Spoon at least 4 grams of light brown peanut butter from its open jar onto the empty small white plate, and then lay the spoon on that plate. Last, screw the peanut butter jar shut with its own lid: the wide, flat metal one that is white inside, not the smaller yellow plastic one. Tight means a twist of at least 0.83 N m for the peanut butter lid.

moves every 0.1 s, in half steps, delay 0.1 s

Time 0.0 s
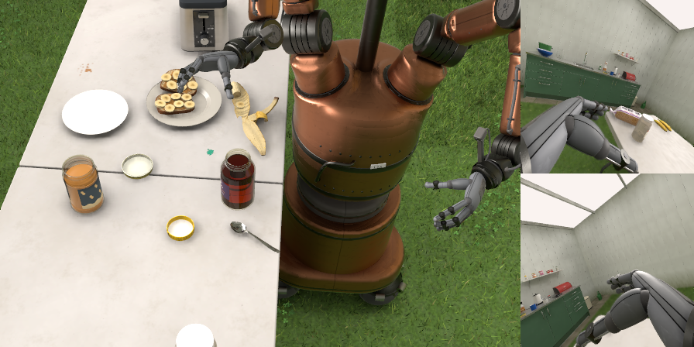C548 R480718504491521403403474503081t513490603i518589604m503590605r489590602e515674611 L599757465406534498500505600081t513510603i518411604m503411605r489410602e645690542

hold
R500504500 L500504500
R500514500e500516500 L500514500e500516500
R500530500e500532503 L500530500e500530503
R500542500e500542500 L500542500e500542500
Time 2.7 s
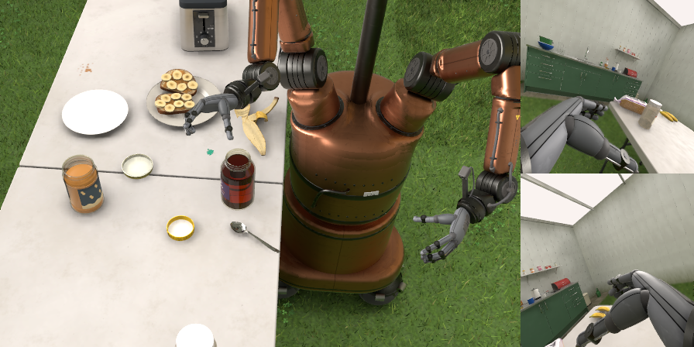C548 R480748504491521403403474503068t513490603i515589604m503552593r490555597e515704611 L599787465406534498500505600081t513510603i518411604m503411605r489410602e645720542

hold
hold
Rm500500495r500500495
R504508495504498501500t500507501i500494500r500501497
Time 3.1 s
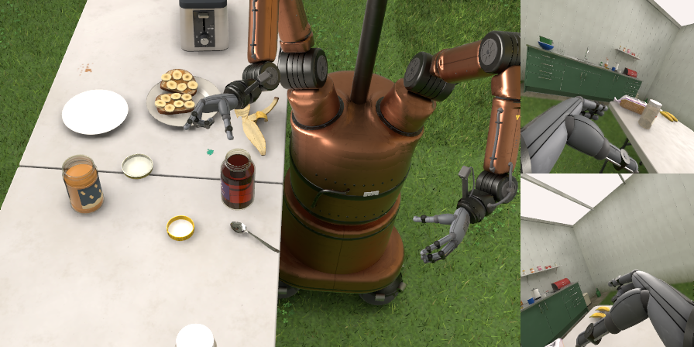C548 R480748504491521403403474503060t513489603i513588604m505537565r491533559e515704611 L599787465406534498500505600081t513510603i518411604m503411605r489410602e645720542

R513530475515492506500t500510498i500488494
R522552457526488509500t500512495i500487492
R525562449530486510500t500512489i500488487r500500499
R525562449530486510500t500511488i500490491
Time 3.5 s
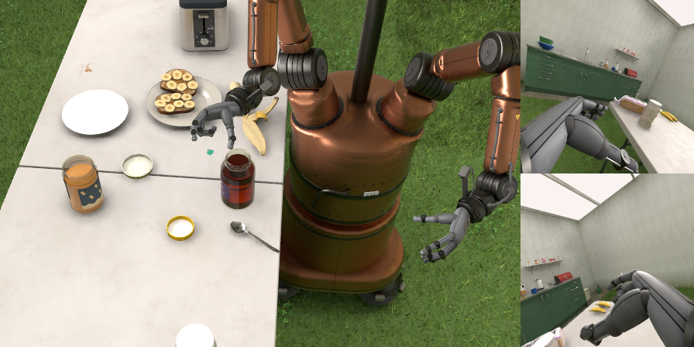C548 R483756498496534406405470494042t513501601i513574599m505537562r491534556e511704602 L599787465406534498500505600081t513510603i518411604m503411605r489410602e645720542

R527560450530486510500t501511491i501490495
R526562452532486511500t501511495i501490498
R526564457532486511500t501510498i501495499
R528566466530486510500t500504500i501495500
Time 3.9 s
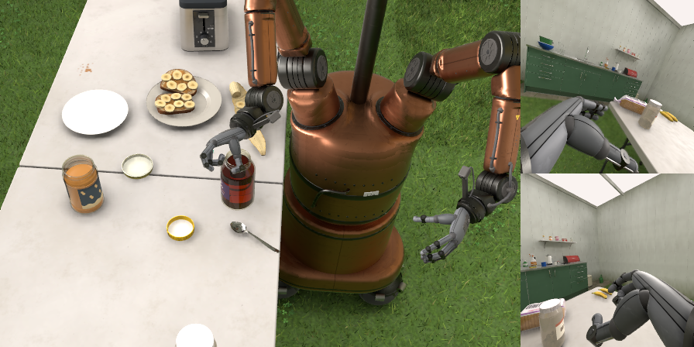C548 R489770488502554416409466476022t514515591i514561592m505537562r491534555e508706589 L599787465406534498499505600081t513510603i518411604m503411605r489410602e645720542

R529568477531484508500t500501500i501496500
R531570488533484509500i500497500
R532572496532486511500t500501500i500498500
R534574500530486510500t500504500
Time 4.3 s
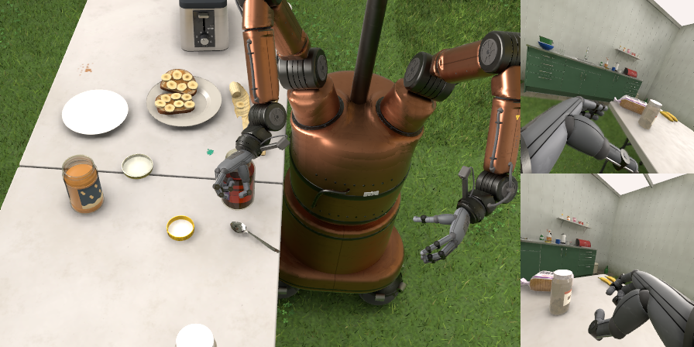C548 R496786484506572431415467459017t514517591i514557591m505537562r491534555e506709579 L599787465406534498500505600081t513510603i518411604m503411605r489410602e645720542

R532576504530486510500t500502500
R531574505530486510500t500505498i501494498m500500499r500500499
R530570507530486510500t500501500i500499500m500499500r501500500
R527568510530486510500t501505499i501496499m500500499r500500499
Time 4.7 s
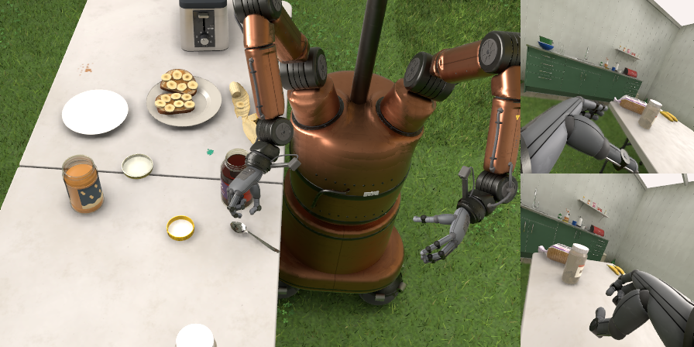C548 R503802485506586450423472443012t514521590i515554591m505537562r491534555e506712570 L599787465406534498500505600081t513510603i518411604m503411605r489410602e645720542

R528566516530486510500t500500501i499503501m500500501r500500501
R525564521532486511500
R524562525532486511500
R523560527533486509500
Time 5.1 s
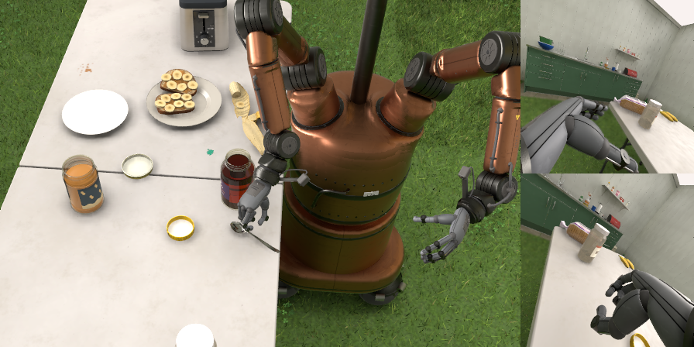C548 R508817490503596471431481430011t514522591i514556591m505537562r492534556e507716561 L599787465406534498500505600081t513510603i518411604m503411605r489410602e645720542

R521560528533486509500
R520560527530486510500
R520560527530486510500
R518552526528486509500
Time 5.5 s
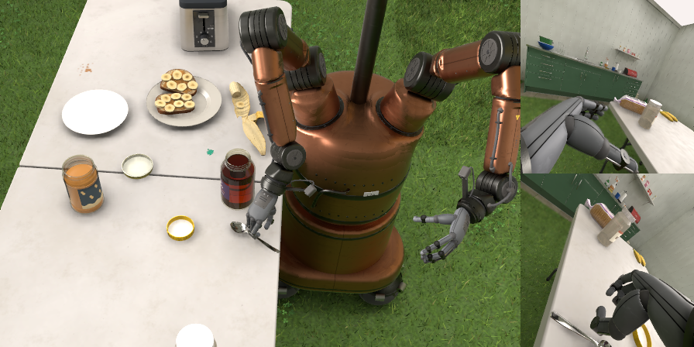C548 R513830496497600494440494420012t514522591i514557592m505537563r492534556e510720553 L599787465406534498500505600081t513510603i518411604m503411605r489410602e645720542

R511528515516492505500
R504508505
hold
hold
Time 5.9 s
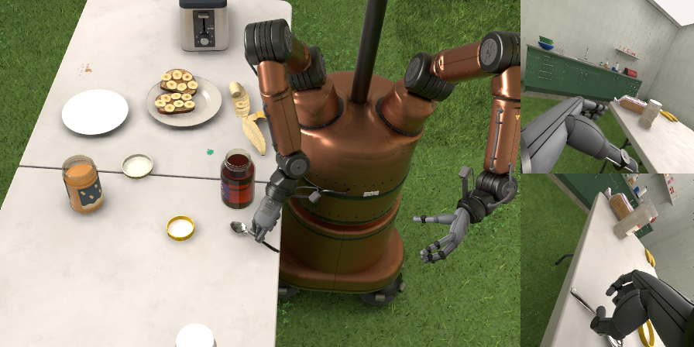C548 R514836499494600504444500417012t514522591i514557592m505537563r492534556e512722550 L599787465406534498500505600081t513510603i518411604m503411605r489410602e645720542

R505524504500498500500
R510546507
R508550506499498502500
R504538501e489534472
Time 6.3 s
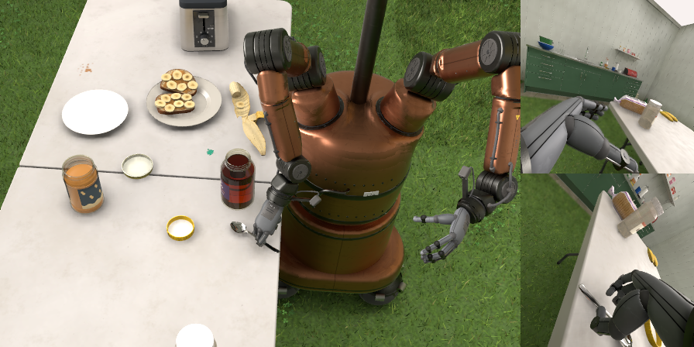C548 R516844500494600504445500416012t514522591i514557592m505537563r492534556e512727544 L599788465406534498500505600081t513510603i518411604m503411605r489410602e645720542

R502520501e489520485
R500506500e496506495
hold
hold
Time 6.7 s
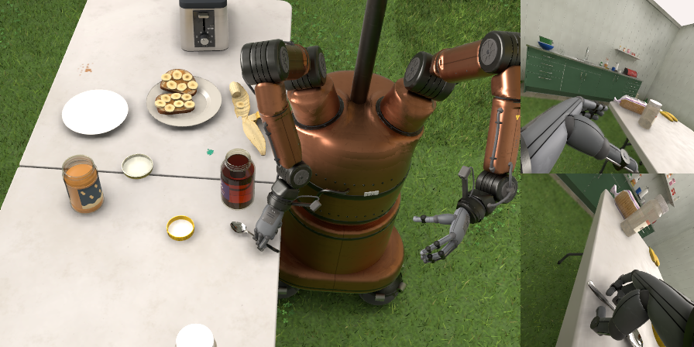C548 R516846500494600503445499416012t514522591i514557592m505537563r492534556e510730542 L599788465406534498500505600081t513510603i518411604m503411605r489410602e645720542

R499500502
R499504502
R500508500
R500508500
R500508500
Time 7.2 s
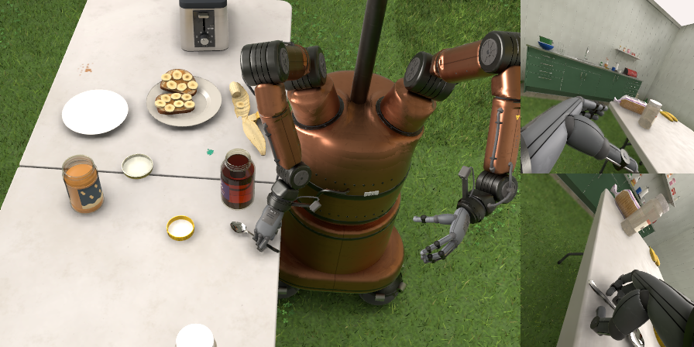C548 R516847500494600503445500416012t514522591i514557592m505537563r492534556e510731541 L599787465406534498500505600081t513510603i518411604m503411605r489410602e645720542

R500508500
R500498500
hold
hold
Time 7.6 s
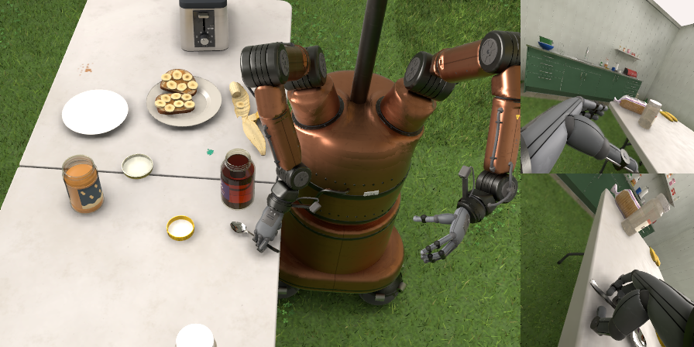C548 R516847500494600503445499416012t514522591i514557591m505537563r492534556e510731541 L599788465406534498500505600081t513510603i518411604m503411605r489410602e645720542

hold
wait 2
Rt501505500i501495500
hold
hold
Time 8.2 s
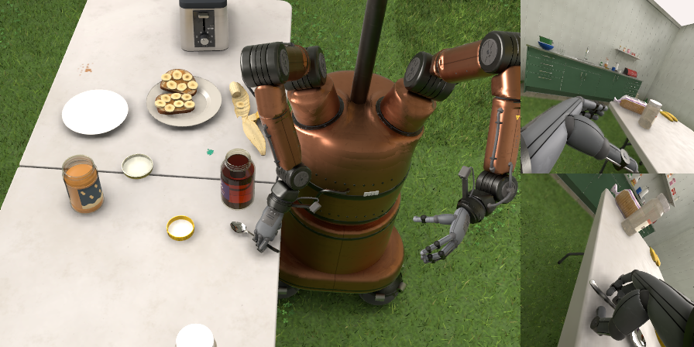C548 R516847500494600503445499416009t514524591i515555592m505537563r492534556e510731541 L599787465406534498500505600081t513510603i518411604m503411605r489410602e645720542

Ri500495500
Rt500501500i500495500
Rt499501500i500495500
Rt500502500i501495500
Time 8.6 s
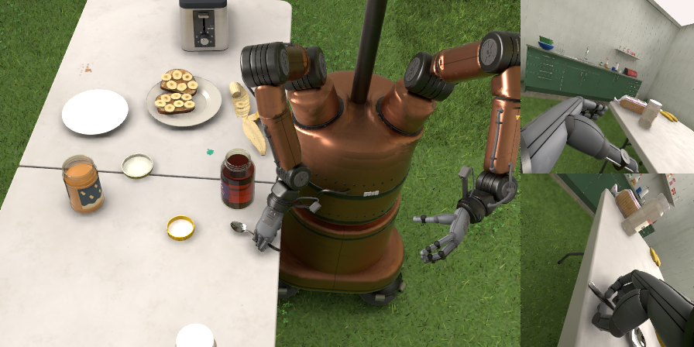C548 R516847500494600503445499416003t515527591i515549592m505537563r492534556e510731541 L599787465406534498500505600081t513510603i518411604m503411605r489410602e645720542

Rt500503500i501495500
Rt500504500i501495500
Rt500502499i500499499m500500499r500500499
R500502503t501505497i501496497m500500497r500500498
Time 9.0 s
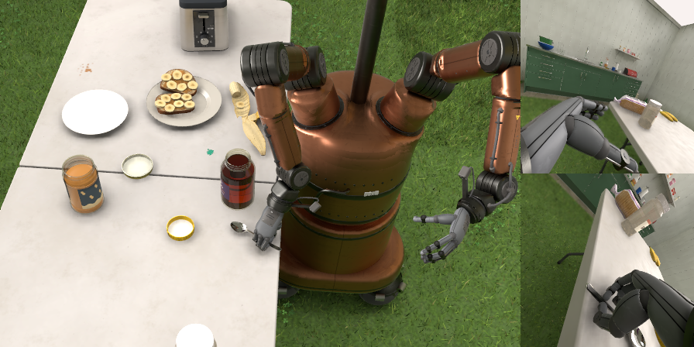C548 R516847500494600503445499416000t514529591i516546592m505537562r492534555e510731541 L599787465406534498500505600081t513510603i518411604m503411605r489410602e645720542

Rt501504497r500500497
Rt501505498i501495498m500500497
R500500500t500504499m500500497r500500498
Rr500500498
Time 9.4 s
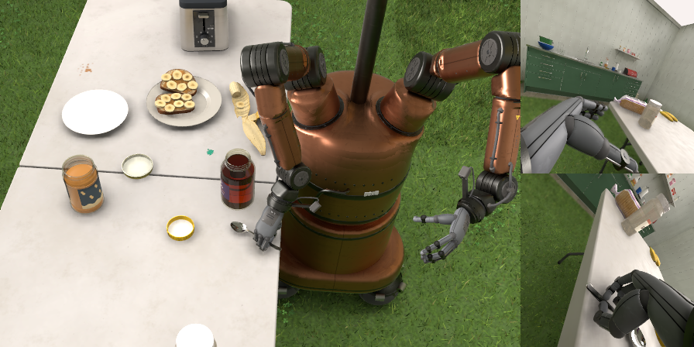C548 R516847500494600503445499416000t515530590i517545592m505537559r492534553e510731541 L599787465406534498500505600081t513510603i518411604m503411605r489410602e645720542

Ri500496498r500501498
hold
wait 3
R504496498
R509492494
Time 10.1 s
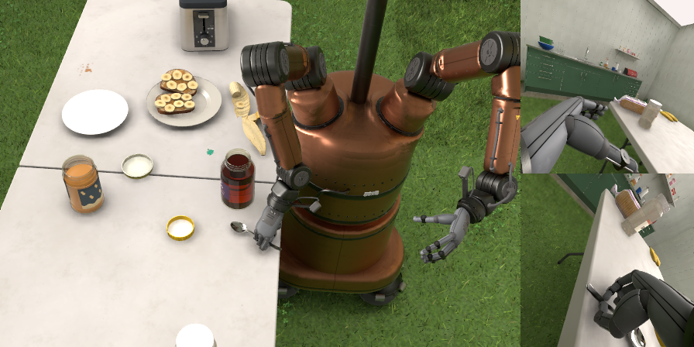C548 R516847500494600503445500416000t514530590i516545591m505537557r492535551e511731541 L599787465406534498500505600081t513510603i518411604m503411605r489410602e645720542

R517494490
R522498487
R523498485
R523498485
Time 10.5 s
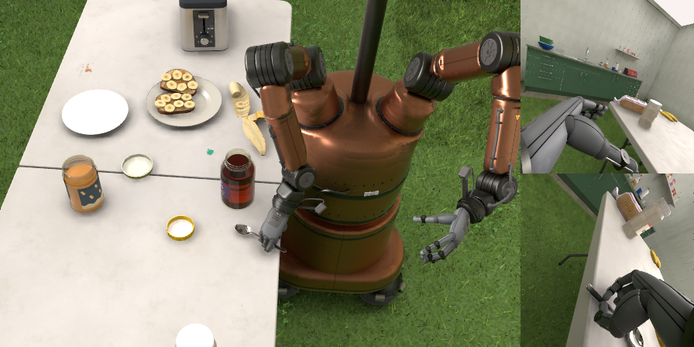C548 R521846497494600503445499416000t514530591i516545591m505537557r492535551e514731540 L599788465406534498500505600081t513510603i518411604m503411605r489410602e645720542

R523498485
R523500485
R519502487
R515502489
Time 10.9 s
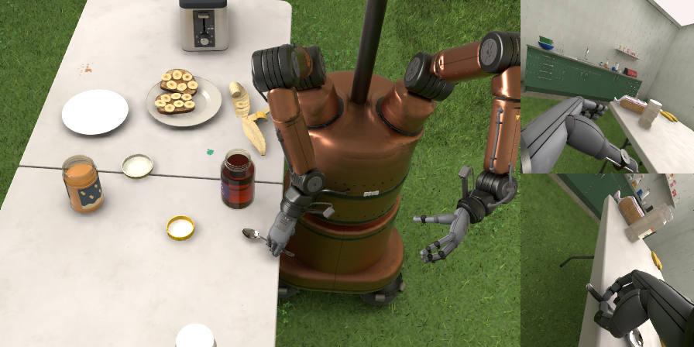C548 R525846494494600503445499416000t514530591i516545591m505537557r492535551e517731538 L599787465406534498500505600081t513510603i518411604m503411605r489410602e645720542

R509502494
hold
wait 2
R499500502t501502499i500498499
R499502502t499500500i500499500
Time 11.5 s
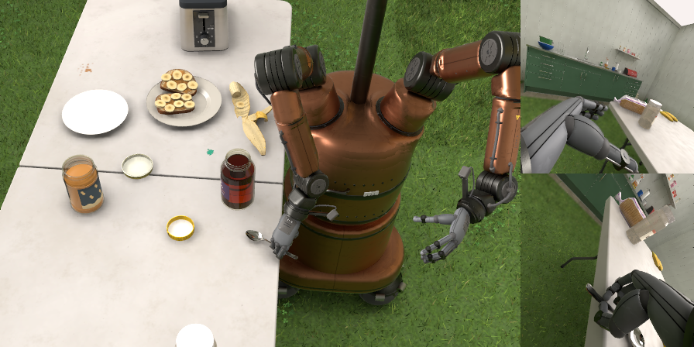C548 R526847493494600503445499416000t514530591i516545591m505537557r492535551e518732537 L599787465406534498500505600081t513510603i518411604m503411605r489410602e645720542

Rt500498500i500502500
Rt500495500i500505500
Rt500491501i499512500m500500501r500500501
Rt500494500m500500503r500499503
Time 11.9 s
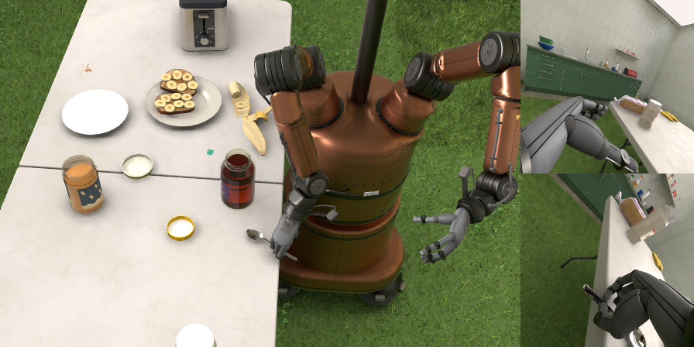C548 R526847493494600503445499416005t514525591i516550591m505537557r492535551e518732537 L599787465406534498500505600081t513510603i518411604m503411605r489410602e645720542

Ri499506500m500500504
Ri499502500r500499503
Rm500500502r500500502
R500500500
R500498500m500500501
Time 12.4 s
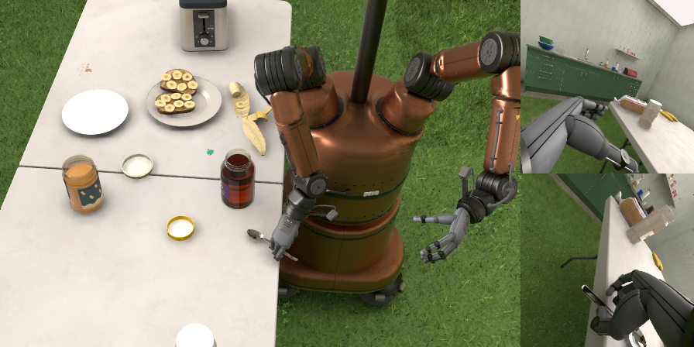C548 R526847493494600503445499416012t514522591i514556592m505537562r492534555e518732537 L599787465406534498500505600081t513510603i518411604m503411605r489410602e645720542

R500490500
R501478498
R504472498
R509470494
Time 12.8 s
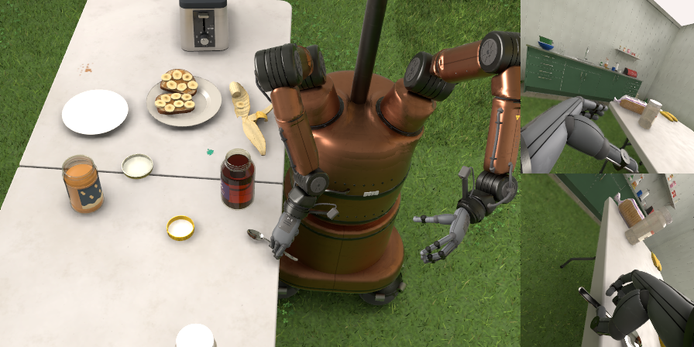C548 R527843493494600503445499416012t514522591i514557592m505537562r492534555e518729539 L599787465406534498500505600081t513510603i518411604m503411605r489410602e645720542

R514468491
R517468490
R512480494
hold
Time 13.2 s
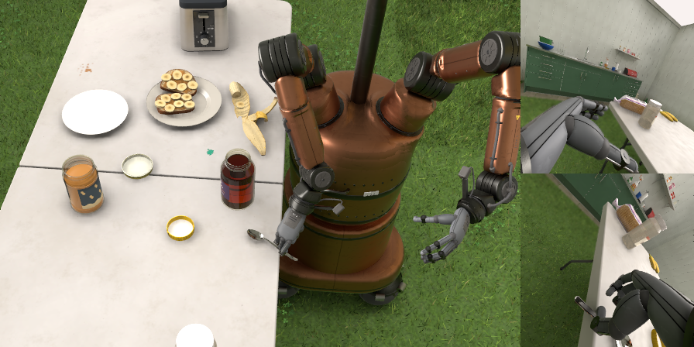C548 R529838491494600503445499416012t514522591i514557592m505537562r492534555e520726542 L599787465406534498500505600081t513510603i518411604m503411605r489410602e645720542

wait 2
Rt500500501i500501502m500500501
Rt501495507i500508509m499501510
Rt500483513i501520513m499511528
Rt500475512i502528510m499537540
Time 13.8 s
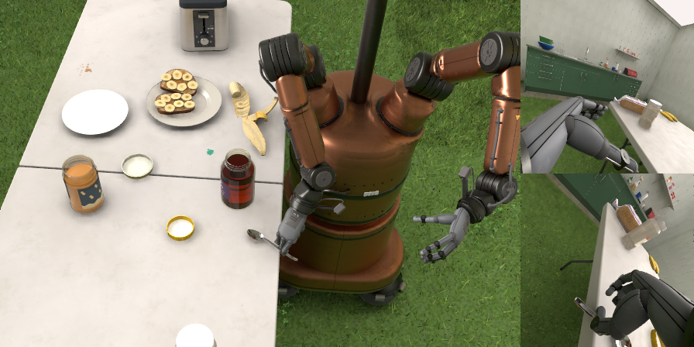C548 R529838491494600503445499416017t514520595i514561598m505536568r492534555e520726542 L599787465406534498500505600081t513510603i518411604m503411605r489410602e645720542

Rt500472506i505523504m501549533
Rt498482500i503511500m501538516
Ri504504499m501523502
Rm500510499
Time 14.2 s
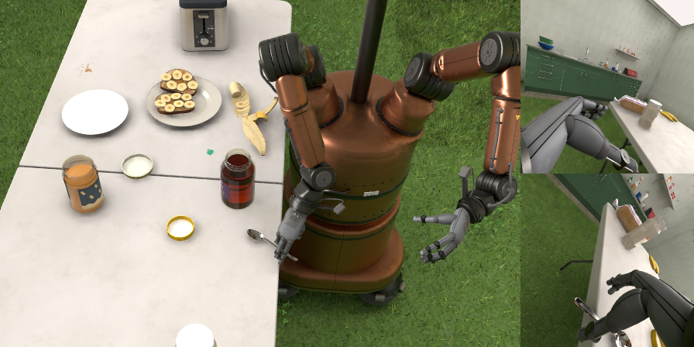C548 R529838491494600503445499416081t513490603i518587605m505583606r492534555e520726542 L599787465406534498500505600081t513510603i518411604m503411605r489410602e645720542

hold
R502498504498500503500t500509502i501490501m500490500
R512498511487502511500t500515501i500485501
R520498517480502517500t500515501i500486501m500488500
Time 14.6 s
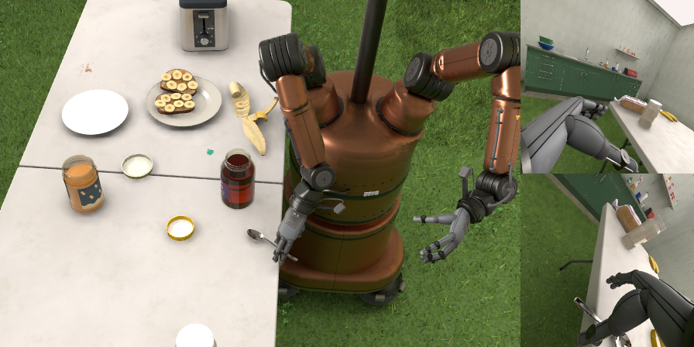C548 R530838492492600502445497416077t512494604i520583605m505583605r492534555e522726541 L599787465406534498500505600081t513510603i518411604m503411605r489410602e645720542

R521498518479502519500t500511500i500488500m500488500
R520498517479502519500t500512500i500488500m500488500
R520500517479502519500t500507500i500489500m500488500
R521502515477502521500t500505500i500495500m500495500
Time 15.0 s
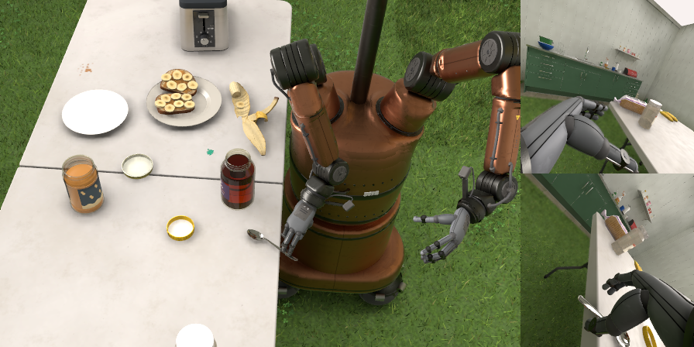C548 R534837495478597486446476420045t512510605i520567606m505568605r492534555e530730536 L599787465406534498500505600081t513510603i518411604m503411605r489410602e645720542

R519506514476502522500t500504500i500496500m500495500
R519508514473504523500i500498500
R521508515471504526500t500504500e567562463
R519510514470502527500i500498499m500498499
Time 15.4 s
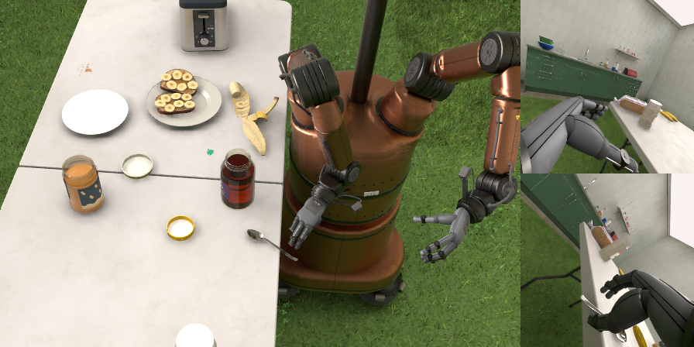C548 R537838498463588469450453427034t512515605i520562606m505562605r492534555e544740529 L599787465406534498500505600081t513510603i518411604m503411605r489410602e645720542

R518512513471502526500i500500499m500499500
R516512509472504524500i500501500e584566487
R512512507475504524500e590562499
R511510505475502524500e587560507
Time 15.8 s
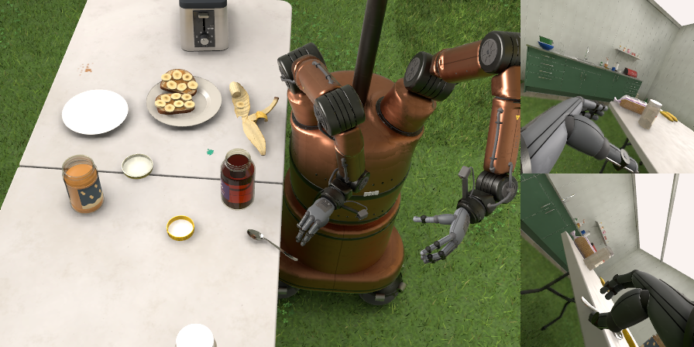C548 R541841499447571454459431441032t512517605i520561605m505561605r492534555e561755525 L599788465406534498500505600081t513510603i518411604m503411605r489410602e645720542

R506510505476502522500e576560511
R502510501477502521500e568560515
R497512498476502519500e566560519
R495512496475504521500e557568520
